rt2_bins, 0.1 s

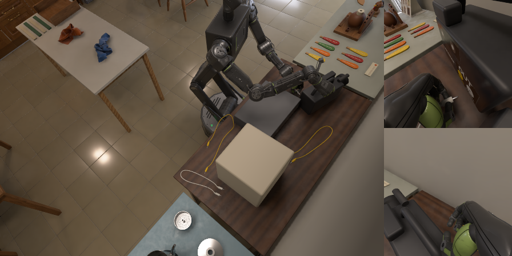R 661 -58 212, 4 33 -94, 99 -13 0, 2, tips 17 34 106, 18 59 107, 6 43 74, -10 40 66, -21 39 59. L 522 8 31, 21 -33 -92, -53 -83 18, 0, tips 18 -36 106, 19 -56 108, 6 -45 62, -10 -43 56, -22 -41 51. Base. Camera 533 -1147 1501, -33 37 -87, 88 46 -14

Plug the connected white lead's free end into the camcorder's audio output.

0 128 128 128 128 128 128 249 128 128 128 128 128 128 128 128 128 128 128 128 128 128 128 130 127 128 128 128 128 255 128 128 128 128 128 128 128 128 128 128 128 128 128 128 128 128 128 128
